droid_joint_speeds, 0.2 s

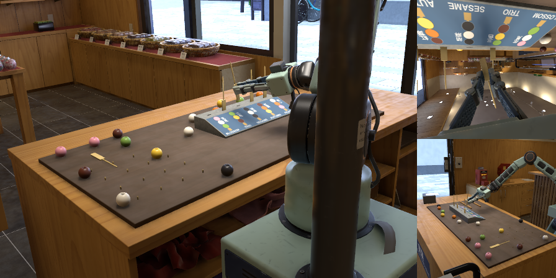R joints 65 52 18 87 87 52 30, 634 -382 126, 94 23 -27, -29 93 -23, 14. Torso joints 300. Base. Camera -352 532 468, 74 -58 -35, -63 -77 -5

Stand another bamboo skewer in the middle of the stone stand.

[-0.01, 0.23, 0.16, -0.07, 0.69, -0.34, 0.18, 1.00, 0.000, 0.000, 0.000, 0.00]
